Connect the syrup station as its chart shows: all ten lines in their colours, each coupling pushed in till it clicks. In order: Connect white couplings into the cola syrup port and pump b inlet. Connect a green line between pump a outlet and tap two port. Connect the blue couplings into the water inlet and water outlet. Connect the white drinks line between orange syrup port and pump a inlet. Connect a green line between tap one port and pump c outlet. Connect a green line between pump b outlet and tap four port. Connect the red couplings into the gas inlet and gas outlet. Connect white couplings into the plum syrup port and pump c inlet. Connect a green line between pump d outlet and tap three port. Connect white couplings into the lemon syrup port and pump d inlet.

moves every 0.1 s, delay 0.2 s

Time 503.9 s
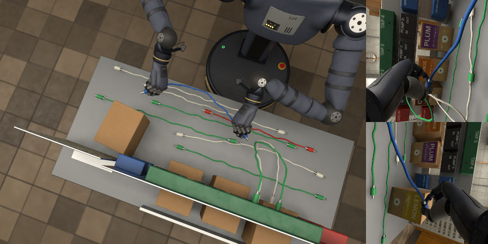C580 R460783326433569473539502408003t516534624i516561625m507545563r490543556l478542551e455740436 L554797285527571436579522558005t515466624i516438625m507455562r490457556l478458551e635785304

R516480499500481499500 L492490517498509505500
R519480498500481499500 L490490517498509505500
R521480496500481500500 L486490517498510505500
R525481495501481500500 L483490517498510505500
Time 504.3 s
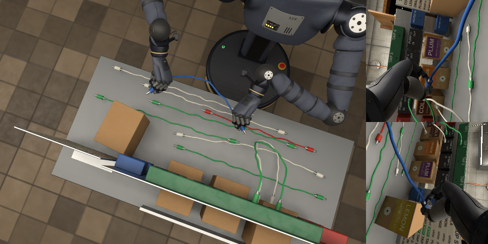C580 R467774325445569453566502425003t516534624i516561625m507545563r490543556l478542551e457733441 L551793293512570430584530544005t515466624i516438625m507455562r490457556l478458551e637784303

R530481494501481499500 L480490516498510505500
R534481492500481499500 L477491516498510505500e489497500
R538480490500481499500 L477491514498509505500e489496499
R541480489501481499500e491543452 L479492512498508504500
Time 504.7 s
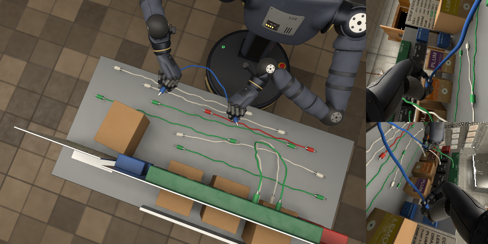C580 R478765322461570440584502447003t516534624i516561625m507545563r490543556l478542551e456737438 L543788300496569427587538531005t515466624i516438625m507455562r490457556l478458551e634784303

R542480488501481499500 L480494511498507503500
R542480488500481500500 L480494510498507504500
R542481489500482500500 L481494510498507504500
R541481489501483499500 L482494511499507503500
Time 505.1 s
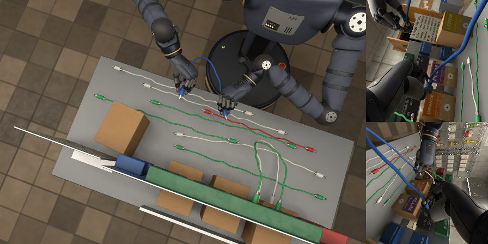C580 R496756317480570432596501473003t516534624i516561625m507545563r490543556l478542551e452753419 L533785306483566426588543518005t515466624i516439625m507455562r490457556l478458551e629783303

R536482490501484499500 L483494510499506503500
R530486492500486499500 L486495507499505503500
R520491495500491499500 L491497505499503502500
R509495498500496500500
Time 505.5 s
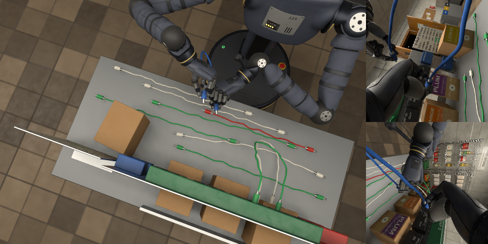C580 R514748313498571430600501498003t516534624i516561625m507545563r490543556l478542551e455759395 L525782310473563427587548509005t515466624i516439625m507455562r490457556l478458551e625783304

hold
R500500501
hold
hold
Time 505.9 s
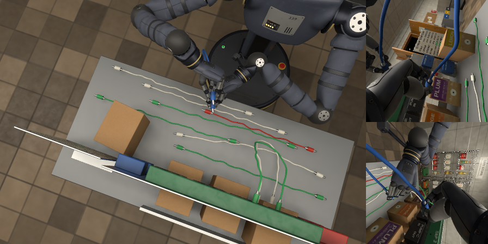C580 R519746311505571430600501507003t516534624i516561625m507545563r490543556l478542551e456759388 L522781311470562427587550506005t515466624i516439625m507455562r490457556l478458551e623783304

hold
hold
B501500499
B505500491
B511500476
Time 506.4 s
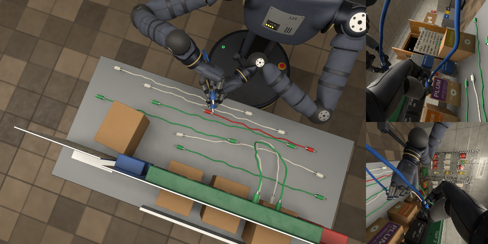C580 R519746311505571430600500507003t516534624i516561625m507545563r490543556l478542551e456759389 L522781311470562427587550506005t515466624i516439625m507455562r490457556l478458551e623783304

L498500500 B517499460
R497501499 L497500500500501500500 B523499446
B528498438
B530498432
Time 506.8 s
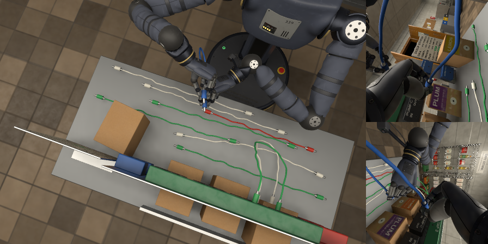C580 R509746313498571430600501498003t516534624i516561625m507545563r490543556l478542551e454759394 L512781313463562430587550499005t515466624i516439625m507455562r490457556l478458551e615783299

R500500500 L500500500 B530498432
L500500501 B529498437
B525499445
B519499457
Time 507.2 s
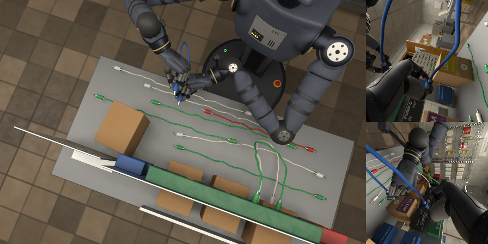C580 R486746320484571431598500478003t516534624i516561625m507545563r490543556l478542551e448759410 L489781319450562439584550481005t515466624i516439625m507455562r490457556l478458551e588783285

B512499472
B505500488
R503499500 L503499499
hold
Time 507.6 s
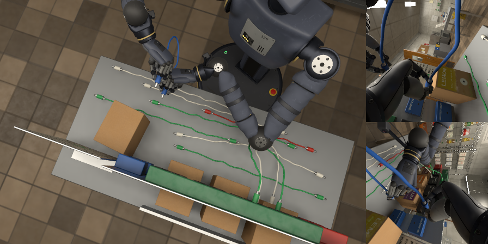C580 R473746326477571434595500467003t516534624i516561625m507545563r490543556l478542551e446759422 L476782325443562445582550471005t515466624i516439625m507455562r490457556l478458551e567783279

hold
hold
R499500500 L499500501
hold
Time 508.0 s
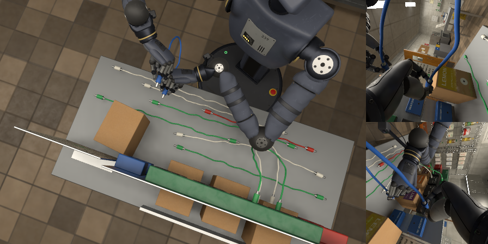C580 R474746326477571434595500467003t516534624i516561625m507545563r490543556l478542551e446759422 L477781325443561445582550471005t515466624i516439625m507455562r490457556l478458551e568783278

Rt503525489i505473487
hold
hold
hold
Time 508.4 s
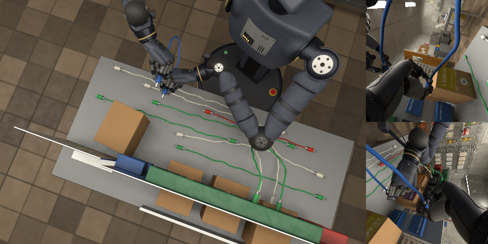C580 R474746326477571434595500467003t516534624i516561625m507545563r490543556l478542551e446759422 L477781325443561445582550471005t515466624i516439625m507455562r490457556l478458551e567783279

hold
hold
hold
hold
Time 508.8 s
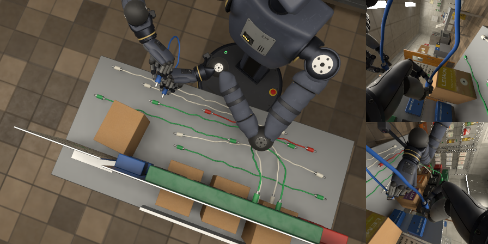C580 R474746326477571434595500467004t516534624i516560624m507545563r490543556l478542551e446759422 L477781325443562445582550471005t515466624i516439625m507455562r490457556l478458551e567783279

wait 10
R496506487 L496509486
R491513473 L492518473
R489517464 L489524464t502488496i501513495m500500501
R488517463 L489525462t502489497i501511496e522501488
R488517465 L489525463e520500489
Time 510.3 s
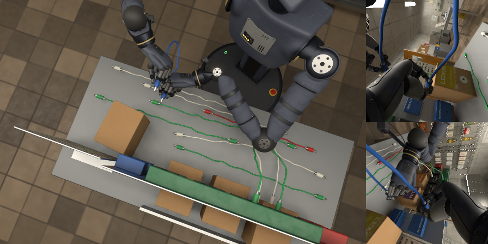C580 R472749321477571433595500467004t516534624i516560624m507545563r490543556l478542551e446761417 L475785320443561445582550471005t515466624i516439625m507455562r490457556l478458551e571784276

R488517466 L489524464e518500492
R487517465 L489525464e516501494
R487517464 L489525463e513502496
R488517464 L489526463e510503498
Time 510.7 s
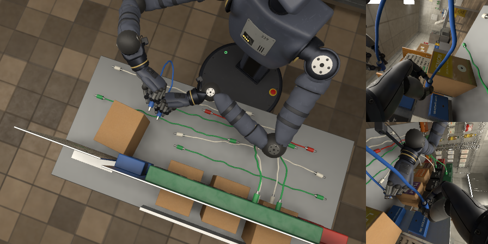C580 R466756305477571434595500468004t516534624i516560624m507545563r490543556l478542551e447765406 L470796304443562445582550471005t516467624i516439624m507455562r490457556l478458551e580784272

R488516464 L489524464e507503499
R488516465 L489524465t501487496i502511496e505504500
R488517466 L489523467t501484495i502514495e501505502
R490518470 L488520472t501488497i502510497e498505504
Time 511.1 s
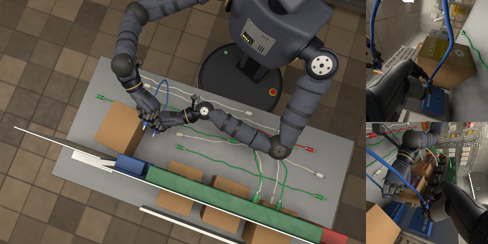C580 R461764289477571434595500468004t516534624i516560624m507545563r490543556l478542551e450766394 L465807288443562445582550471005t516467624i516439624m507455563r490457556l478458551e584785271

R491517475 L488517477e494505506
R493515480 L488515482t501487496i502511496e492505507
R494514483 L488514486t501488496i501510497e491505507
R495513486 L489512489e490504507
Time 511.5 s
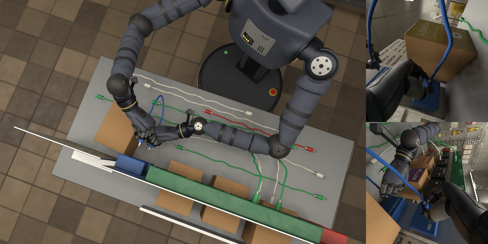C580 R456772276477571434595500468004t516534624i516560624m507545563r490543556l478542551e453767384 L460816275443562445582550471005t516467624i516439624m507455563r490457556l478458551e584787272

R496511488 L491510490500499500500
R498507493 L494505494
hold
hold
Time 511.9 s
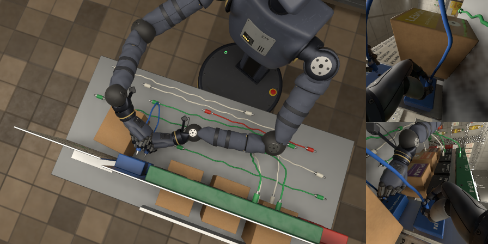C580 R454777270477571434595500468004t516534624i516560624m507545563r490543556l478542551e456768378 L455821269444562445582550472005t516466624i516439625m507455563r490457556l478458551e580789275

hold
hold
hold
hold
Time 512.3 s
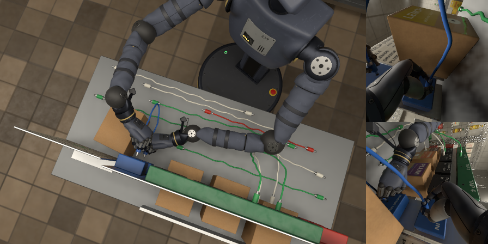C580 R454778269477571434595500467004t516534624i516560624m507545563r490543556l478542551e456768378 L454822269444562445582550472005t516466624i515439625m507455563r490457556l478458551e579789276

R501499500
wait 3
Lt500489496i502511496
hold
R500500500499500500500 L500500499
R499500498498500500500 L499499498
R499500497497500500500 L498499497500501500500
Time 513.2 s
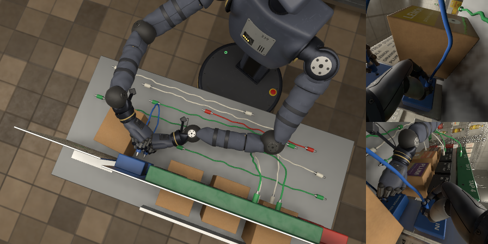C580 R454778269477571434595500467004t516534624i516560624m507545563r490543556l478542551e456768378 L454822269444562445582550472005t515467624i516439624m507455563r490457556l478458551e579789276

R499500496 L498499496
R499500495 L499500495
R498500494 L498500494
R498500494500499500500 L498500493
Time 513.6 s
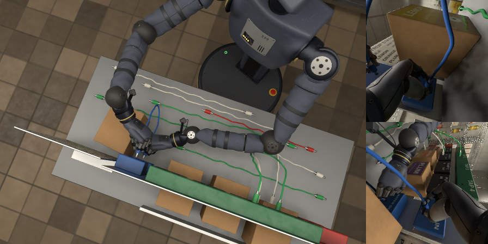C580 R453778268477569431595499468004t516534624i516560624m507545563r490543556l478542551e456769378 L454822268443562445582550471005t515467624i516439624m507455563r490457556l478458551e579788276

R498500493500498500500 L498500493500501500500
R498499494 L498499494499501501500
R499500496 Lt501485495i502512496
L500501497500500500500t500482494i502515495
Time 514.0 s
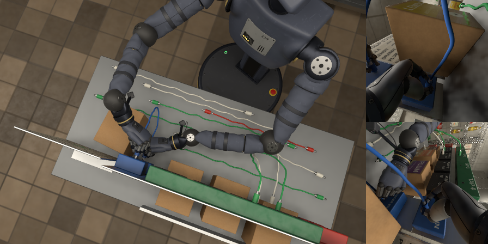C580 R453778265478569431595499469004t517534624i516560624m507545563r490543556l478542551e457768375 L453822265443562446582550471005t515467624i516440624m507455563r490457556l478458551e578788276

Lt500479492i503518493
Lt500477491i503521491
Lt500474490i504523490
Lt501473489i505525489
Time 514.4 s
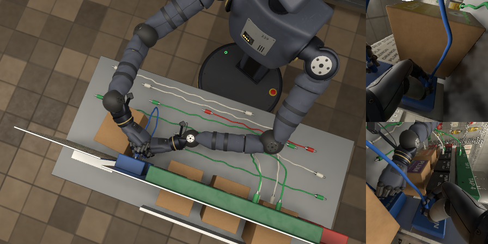C580 R452778265478569431595499469004t517534624i516560624m507545563r490543556l478542551e458767374 L452822265442561446581550470005t517467624i516440624m507455563r490457556l478458551e578788276

R499501496500499500500t501529487i505472486 L499500494499501500500t501471487i505527487
R497501493500497500500t501530487i506471486 L497500490498502500500t502470486i503527486
R496501491500495500500i505471485 L496501487498503500500
R495501490500495501500 L498502486498503501500
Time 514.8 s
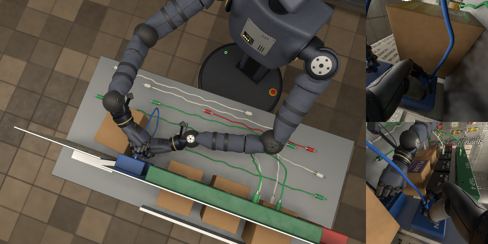C580 R452778265478569431595499469004t517534624i516560624m507545563r490543556l478542551e458767374 L453822265442561446581550470004t516466624i517440624m507455563r490457556l478458551e578788276

R495502490500496501500 L499502485498503501500
R495502489500497500500 L498503485498502500500t498470487i505527487
R497502489500499500500 L498502484
R499502489499502500500 L496501487500497500500
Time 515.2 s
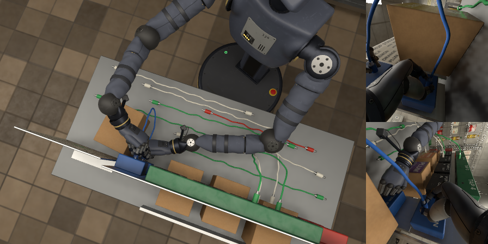C580 R451778263483569430597500476003t519534624i517560624m507545563r490543556l478542551e460764369 L452821263438559448578550463004t519466624i516440624m507455563r490457556l478458551e578789276

R499503489499504500500 L496502487501496500500
R498504490t499531486i504472487 L496503488t499469486
R498504493500502500500 L498503491501497499500
R501502499500504500500 L500502497502495499500
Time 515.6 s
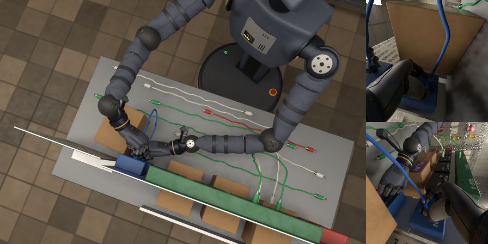C580 R451777262483569430597500476003t520534624i517560624m507545563r490543556l478542551e460764369 L451821262438559448579550463004t520467624i517441624m507455563r490457556l478458551e578789276

R502501502500505500500 L501502500502494499500
R502501501
L501501498
hold
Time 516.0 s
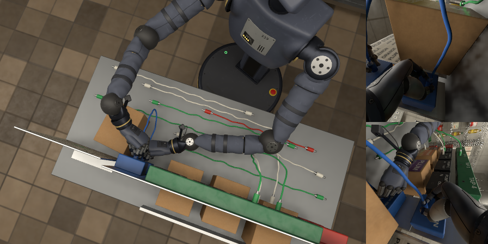C580 R452778263479569431596500471004t518534624i516560624m507545563r490543556l478542551e459766372 L452821262442561446581550469004t518466624i517440624m507454563r490457556l478458551e578788276

Lt502470486
Rt501517494i503485494 Lt501484495i502515495
Rt501500500i500499500 Lt500500501i500501500
Rt500499500i500501500 Lt500501500i500499500
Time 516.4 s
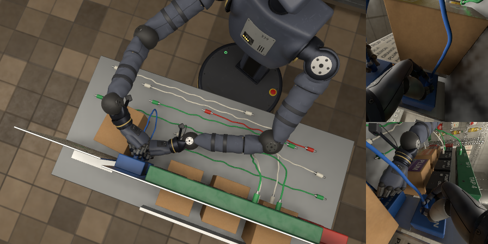C580 R452778263478569431595500470004t518534624i516560624m507545563r490543556l478542551e458766372 L452822262442561445581550470004t518466624i517440624m507454563r490457556l478458551e578788276

R500501500t500498500i499503500 L501501498t500502500i500498500
Rt500498499i500504500 Lt500503499i500498500
Rt500497499i500504500
Ri500501500
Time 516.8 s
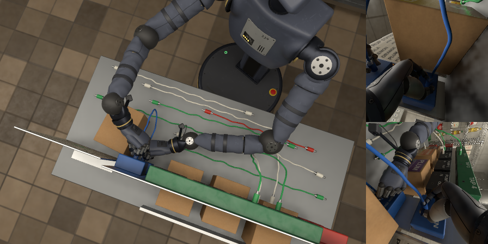C580 R452778263478569431595500470008t518530625i516561625m507545563r490543556l478542551e459766372 L452822262443561445581550470007t518468624i517437625m507454563r490457556l478458551e578788276

Rt499497500i500501500m500499505r500500503l500499503 Li500500499
R502496507500501500500t498498501i499501501m500498507r500498506 L504496506
R506489518i499502501m500498507r500496505l501497504 L511491516e510494491
R510483529500501500500m500498504r500498505l501499504 L518485525501499500500e515492488
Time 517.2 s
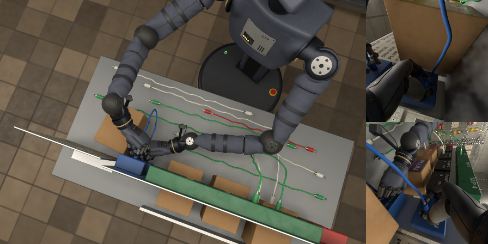C580 R452778263478569431595500470012t518527624i516565625m507544564r490543557l478541552e459766372 L452822262443561445582550470011t518471624i517435625m507454563r490457556l478458551e578788276

R512480535t499500500i500501500m500500502r500501503l501499504 L522482530t499503500m500501502r500501501l500501501e516494489
R512482535500501500500m500500502r500501503 L528482529t498503501i499500501m500501505r500501502e521495488
R510484531r500500502l500500502e489499528 L536483522i499499501m499500506r500502506l501502505e528495487
R510488527m500500502e491498524 L543482516i499498501m499500506r500501504l501501504e534493486
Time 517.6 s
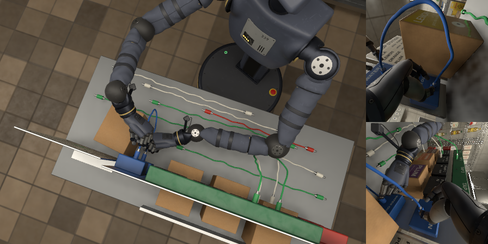C580 R455772274477569431595500468013t516526625i515567626m507542571r490541563l479539557e454768382 L459816271443561445582550471011t518471624i517435624m507455563r490457556l478458551e583785272

R509489524m500501502r500499501 L547481514t499500500m500500503r500501506l501501506e537492487
R509489527500501499500 L543479519m500500502r500501505e531492490
R509488534500504499500 L534477527m500500502l501501503e519493494
R507493536500508500500 L523477530l500500502
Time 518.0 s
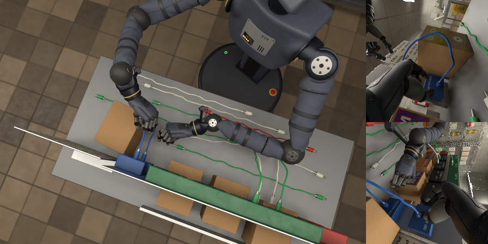C580 R460766286476569432595500468014t515526624i515568626m507542573r490541565l479539559e450768393 L476808279443561445582550471014t516474624i516433625m506456570r490459562l479460556e597783266

R502501530500513500500 L514480528m500500502r500500501l500500501
R498507523500517500500 L509485522m500500502
R496510518500518500500 L506488518
R496510517501518500500 L506489516
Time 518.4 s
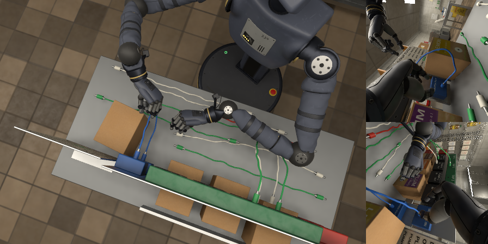C580 R462763300468569435590500456014t515526624i515568626m507543574r490540566l479539559e448768407 L488799291443561445582550471014t515473624i516433625m506456572r490460566l479461559e602781264

R496510516500518500500 L505489516m500501501
R496511516500518500500 L505489516
R496511515500518500500 L505489516e489498501
R496512515500519501500 L505489515
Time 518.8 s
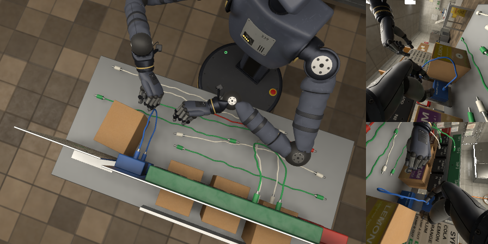C580 R460768308452569446575500434014t515526624i515568626m507543574r490540566l479539559e448769417 L490794298443562445582550471014t515473624i516433625m506456574r490460566l479461559e599782265

R496512514500519501500 L505489514
R496512514500518500500 L505488514
R496512513500518500500 L504488514
R496512513501519500500 L504488513
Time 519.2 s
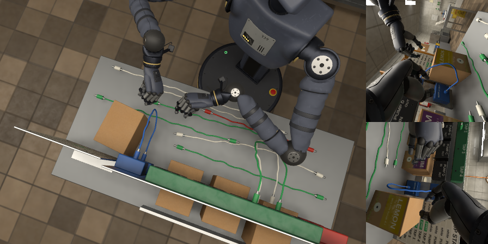C580 R457773315438568461554500416014t515526624i515568626m507543574r490540566l479539559e449771421 L493789305443562445582550471014t515473624i516433625m506457574r490460566l479461559e595781265

R496513512501519500500 L504488513
R495515512500518501500 L504488513
R495516512500518501500 L504488514
R496522512500517501500 L504491512e486496504
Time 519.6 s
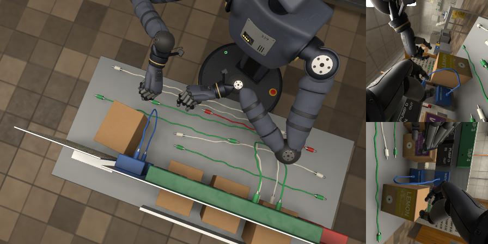C580 R455778322430569480529501404014t515526624i515568626m507543574r490540566l479539559e450774421 L494784311443562445582550471014t515473624i516433625m506457574r490460566l479461559e590781267

R497529510500514501500 L504495510
R499532506501509500500 L503499507
R500528502 L502502503
R500519501500501500500 L501503500
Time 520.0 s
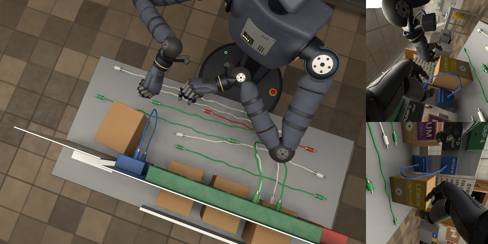C580 R453788327426568497505500400014t515526624i515568626m507543574r490540566l479539559e453780420 L496780316443561445582550471014t515473624i516433625m506457574r490460566l479461559e585781268

hold
R500501500
hold
hold
